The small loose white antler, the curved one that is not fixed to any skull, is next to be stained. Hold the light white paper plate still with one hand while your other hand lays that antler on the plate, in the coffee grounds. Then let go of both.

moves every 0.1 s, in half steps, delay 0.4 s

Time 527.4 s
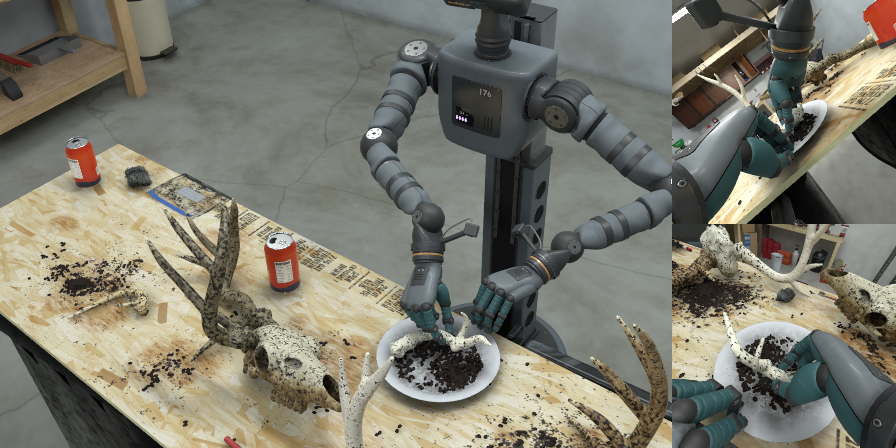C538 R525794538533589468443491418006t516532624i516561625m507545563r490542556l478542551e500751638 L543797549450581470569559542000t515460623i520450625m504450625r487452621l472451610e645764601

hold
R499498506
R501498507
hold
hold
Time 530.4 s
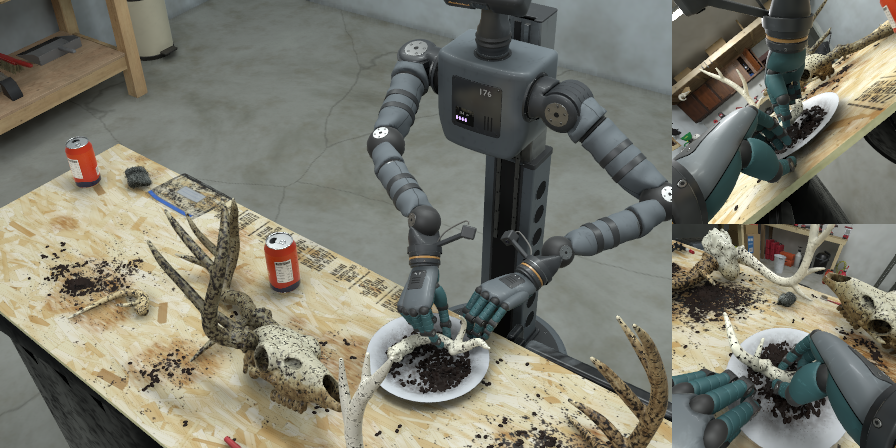C538 R523794535533589468445491417006t516532624i516561625m507545563r490542556l478542551e503750637 L540799544451581468568559544018t515470624i520437625m504436625r488436622l472434610e640767598

R492498506 L497498502
R495498506 Lt500501500
L500500503
hold
hold
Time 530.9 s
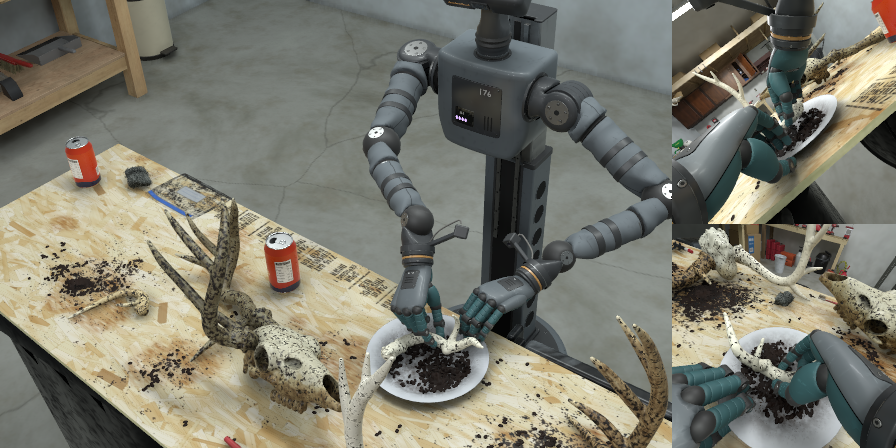C538 R520794535534589469446491416006t516532624i516561625m507545563r490542556l478542551e501750637 L538798543450581469569559542019t515471624i520437625m504436625r488436622l472434610e639766596

L501502504t500496500i501504500m500505500r500505500l500506500
L504504505
L504504505t500496500m500505500r500505500l501506500
L502502506t500497500i500504500m500505500r500505500l501507500
Lt499497500i500504500m500505500r500505500l500506500
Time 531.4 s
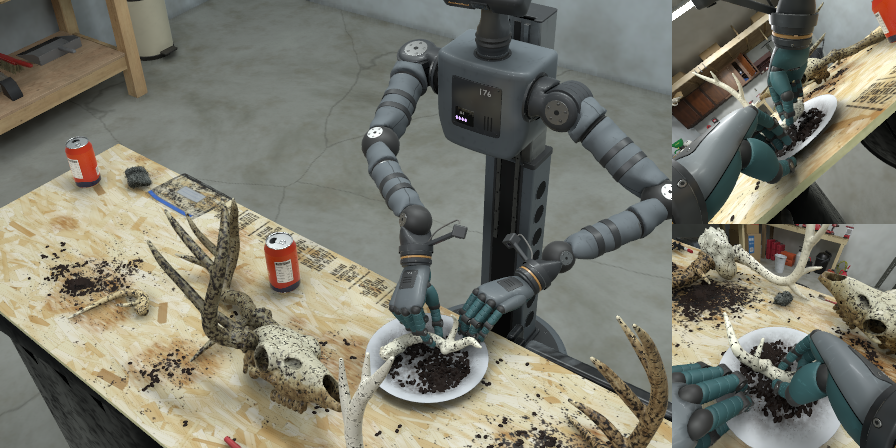C538 R520794536534589469446491416006t516532624i516561625m507545563r490542556l478542551e501750638 L538799543450581469569559542015t515468624i521439625m504439625r488439622l472437610e639766597

Lt500497500m500500499r500505500l500505499
Lt500498499i499500499m500501499r500501499l500501499
Lt500495498i499501499m500502499r500502499
hold
Lt500495499i500503500r500502499
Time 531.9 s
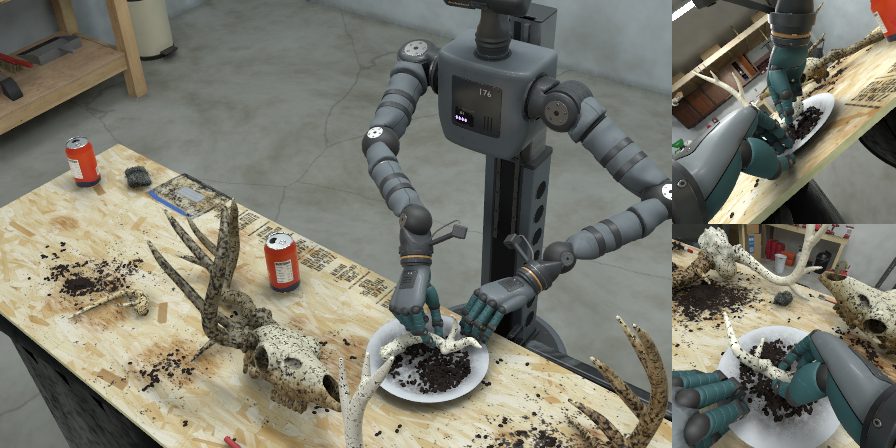C538 R520794536534589469446491416006t516532624i516561625m507545563r490542556l478542551e501750638 L539799544450581469569559542008t515465625i522443626m504443626r488444622l472446610e639766597

Ll500501500
hold
R500500503 Li500502499m501503499
R500510503
R500522503
